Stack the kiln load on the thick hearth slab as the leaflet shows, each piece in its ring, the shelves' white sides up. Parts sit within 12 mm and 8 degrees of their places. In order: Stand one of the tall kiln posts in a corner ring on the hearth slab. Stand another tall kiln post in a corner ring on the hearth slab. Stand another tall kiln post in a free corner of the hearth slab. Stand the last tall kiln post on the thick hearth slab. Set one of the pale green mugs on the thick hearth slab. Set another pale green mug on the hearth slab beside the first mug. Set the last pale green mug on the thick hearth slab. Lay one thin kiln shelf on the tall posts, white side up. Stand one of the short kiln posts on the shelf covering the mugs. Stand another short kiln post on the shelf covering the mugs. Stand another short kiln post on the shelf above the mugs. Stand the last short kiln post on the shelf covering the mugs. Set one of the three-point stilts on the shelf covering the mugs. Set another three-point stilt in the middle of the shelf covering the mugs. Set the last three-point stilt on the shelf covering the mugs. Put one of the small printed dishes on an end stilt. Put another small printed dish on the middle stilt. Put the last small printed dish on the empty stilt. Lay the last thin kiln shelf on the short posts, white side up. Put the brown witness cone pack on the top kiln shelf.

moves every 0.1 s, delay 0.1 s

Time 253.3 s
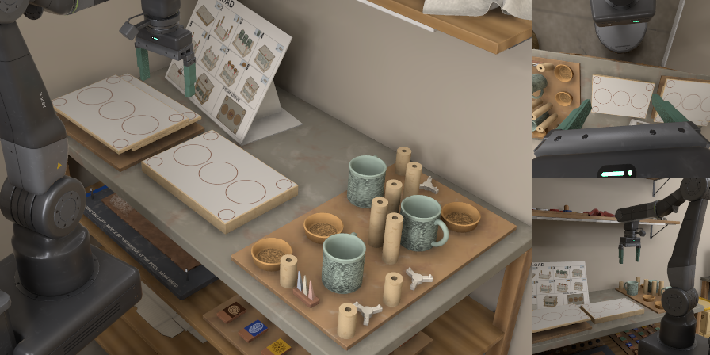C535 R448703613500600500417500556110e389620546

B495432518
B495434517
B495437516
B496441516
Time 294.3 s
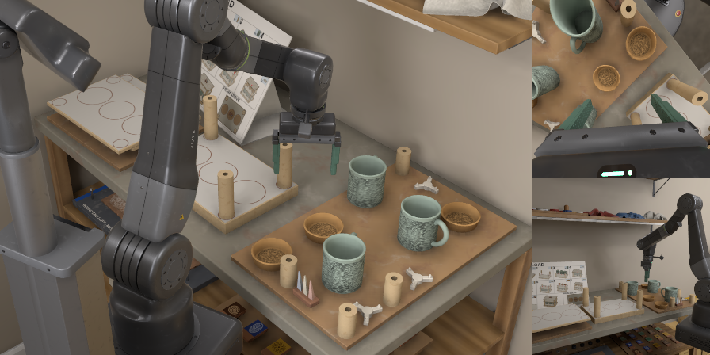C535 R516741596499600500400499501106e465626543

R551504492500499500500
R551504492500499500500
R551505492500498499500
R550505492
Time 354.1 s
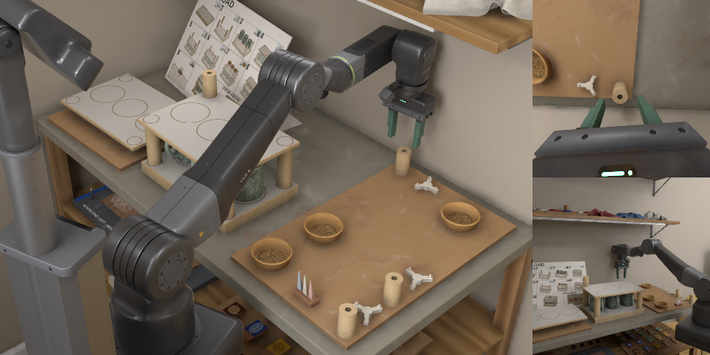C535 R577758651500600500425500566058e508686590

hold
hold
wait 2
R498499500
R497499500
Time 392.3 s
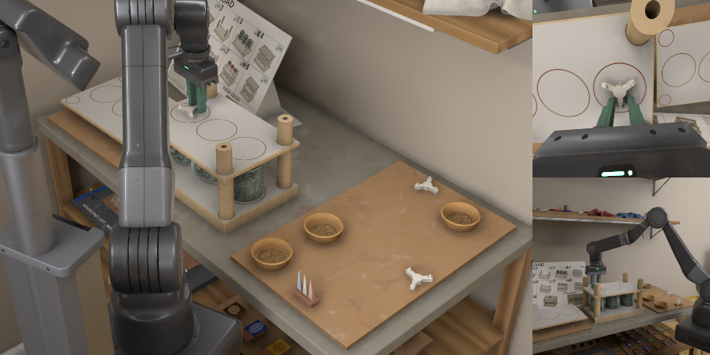C535 R455745664500600500434500575023e443645582

R501474498
R504461495
R509454491500500500511
R517453484
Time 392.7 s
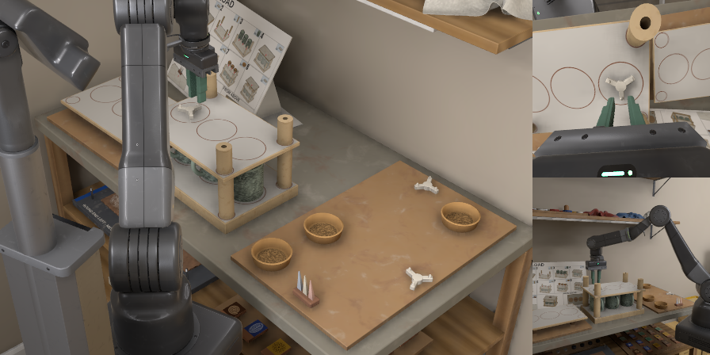C535 R456735663500600500434500575023e443642578

R525459477
R532470471
R537481467500501500500
R539491464500503500500
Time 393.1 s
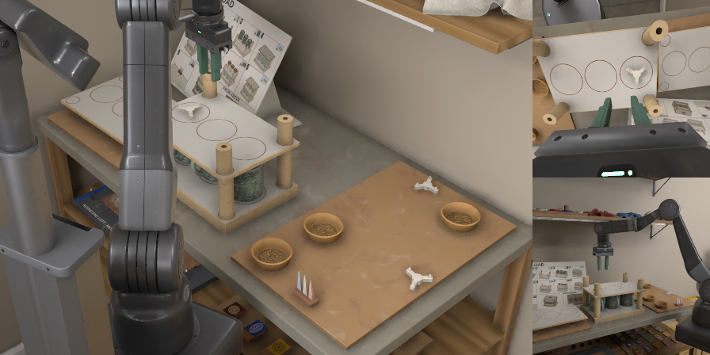C535 R466718655500600500434500575034e448635567

R540498463500505500500
R541504463500507500500
R540507463499508500500
R539510464499508499500
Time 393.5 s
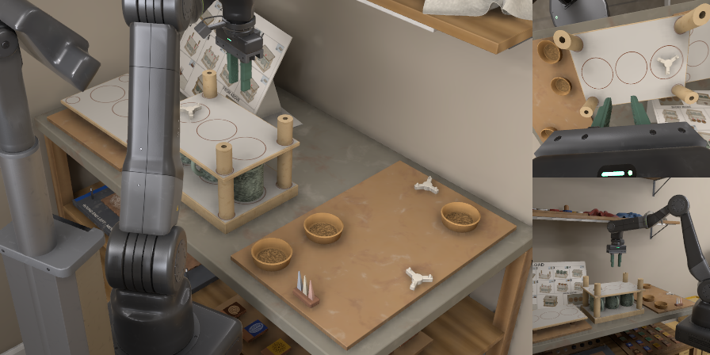C535 R483717639499600501440499580034e453630556

R539512464500507499500
R539513464500507500500
R539513464500508500500
R539514465500508499500
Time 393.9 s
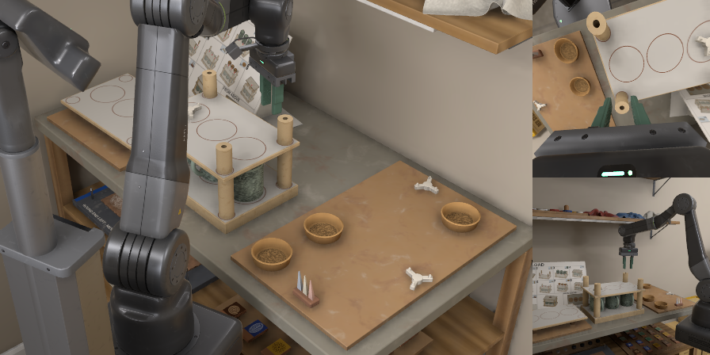C535 R501722624499600500449499586034e459627549

R539514465500508499500
R538513464500508499500
R538513464499508500500
R538513465499508500500
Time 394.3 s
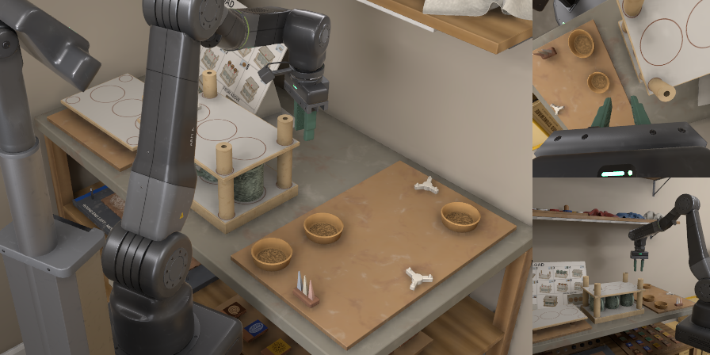C535 R518729609500600501460499592034e465627546

R539514465500508499500
R538514465500508499500
R538514465500508500500
R538515465500508500500
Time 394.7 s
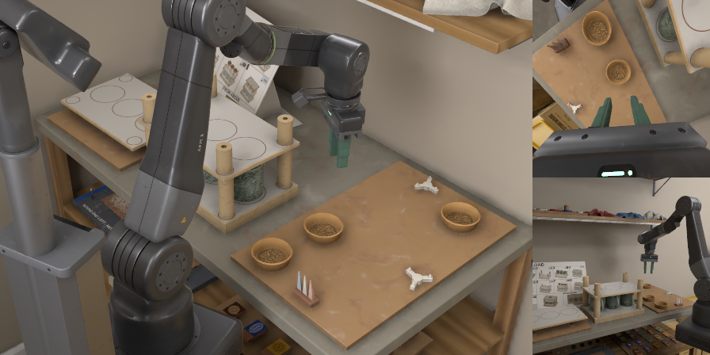C535 R535735593500600500471500596034e473628544

R538515465500508499500
R538516466499508499500
R537517466499508499500
R536520466500507499500
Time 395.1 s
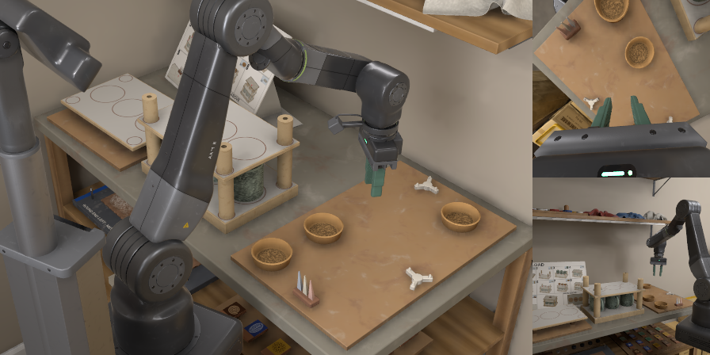C535 R552742578500600500483500599034e484632543

R535521467500507500500
R534525468500506500500
R533528470500505499500
R528533474
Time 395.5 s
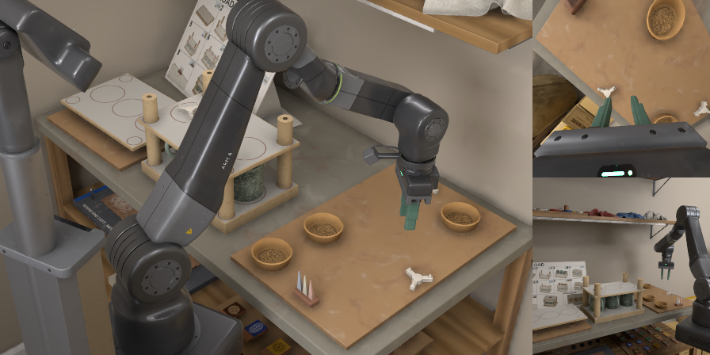C535 R568752564499600500494500600034e498638542

R522535479
R513531487
R505523494
R500512498
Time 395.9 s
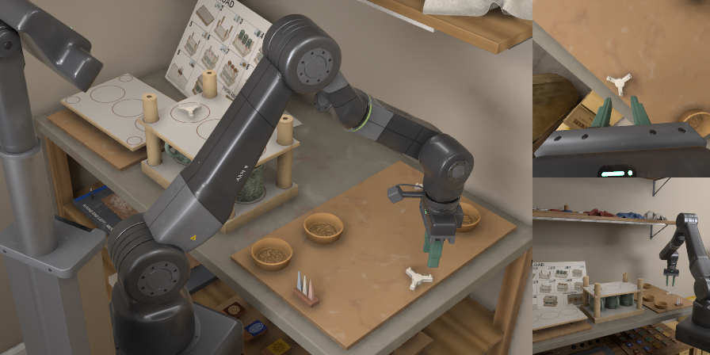C535 R579766555499600500496500600034e510647542

hold
hold
hold
hold
R498499501
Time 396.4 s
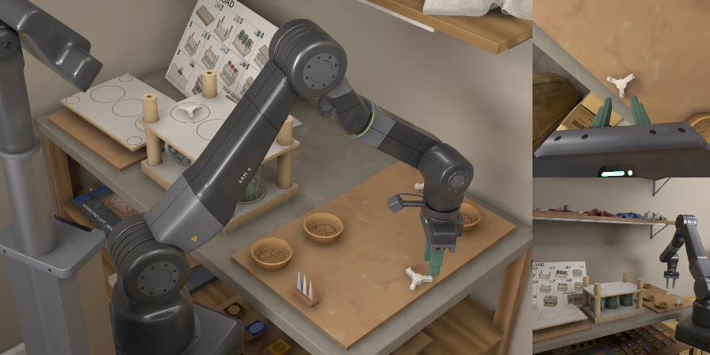C535 R579770555500600500496500600034e512648542

hold
R498499501
hold
hold
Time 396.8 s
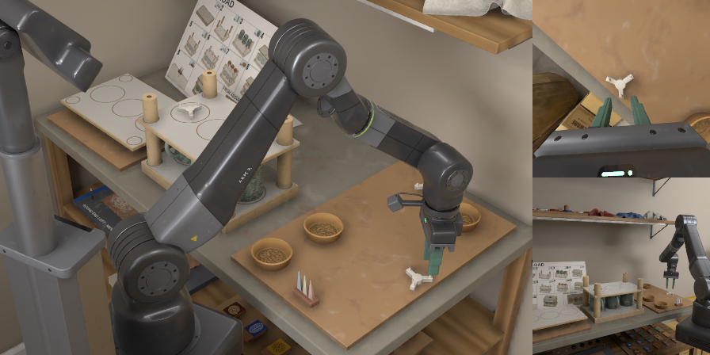C535 R579770555500600500496500600034e512648542

hold
R498510499
R498521500
R499523500
R499517500
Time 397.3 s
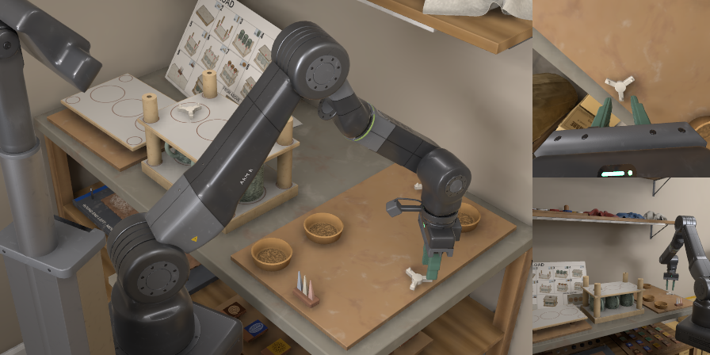C535 R579774555500600500496500600034e514650543

R499508499
R498502499
hold
R499499500500500500466
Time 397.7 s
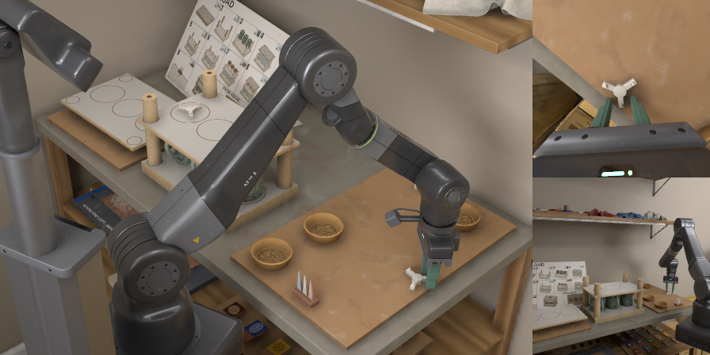C535 R579779555500600500496500600034e516653544

hold
hold
hold
hold
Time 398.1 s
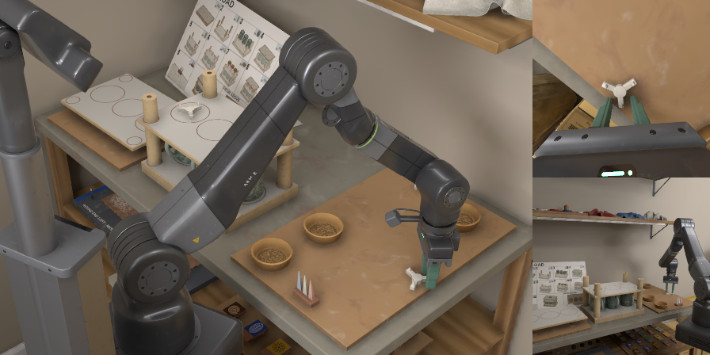C535 R579779555500600500496500600023e516653544

hold
R498492500
R497481501500499500500
R491470506500498500500
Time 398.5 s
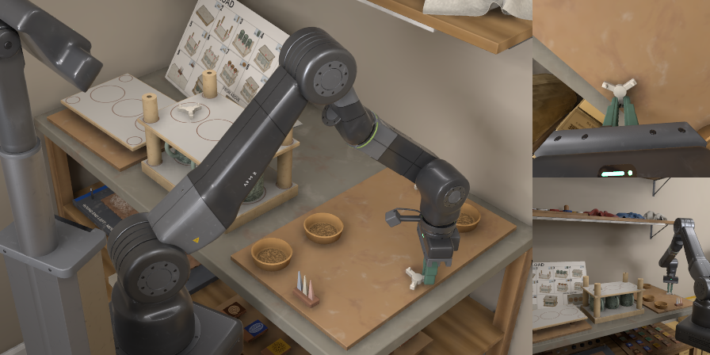C535 R579778555500600500496500600009e516652544

R481463514500496500500
R472461522500494500500
R467465527500494500500
R464470530500494500500
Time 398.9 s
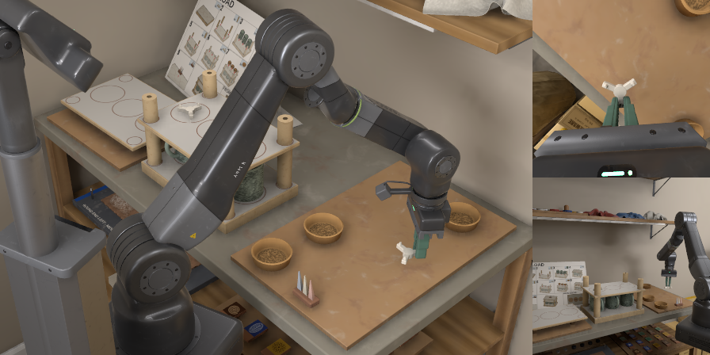C535 R572764561500600500490500600009e505643544

R462473531500493500500
R461475532500493500500
R460476532500493501500
R460478532500493501500
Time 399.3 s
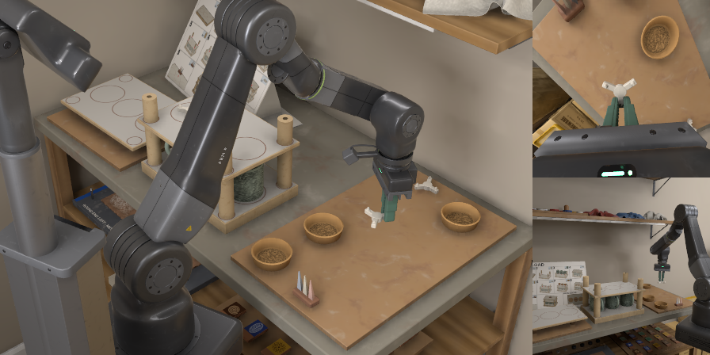C535 R556752575501600500480500598009e490635545

R460479532500493500500
R460480533501493500500
R460480533501493501500
R460481533500493501500
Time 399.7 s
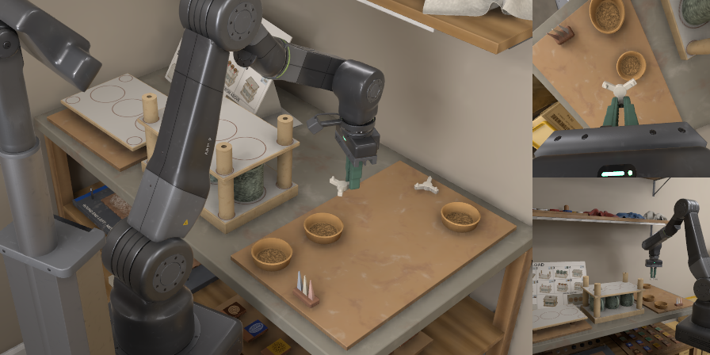C535 R538743589501600500470501595009e477630546

R460481533500493500500
R460481533501493500500
R460480533501493501500
R460481533500493501500
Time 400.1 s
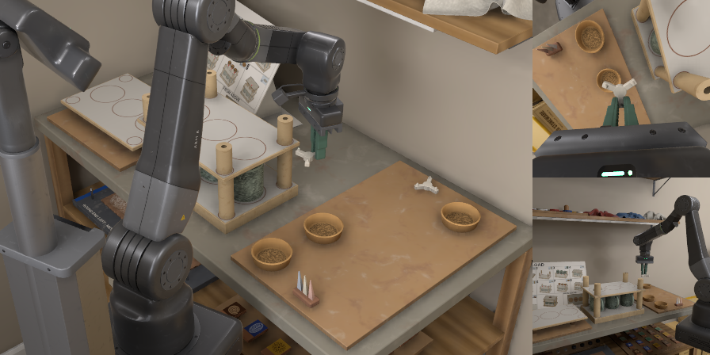C535 R521735604501600500460500592009e467628546

R460482533500493500500
R460483533500493500500
R459484533500493501500
R459488534501493501500
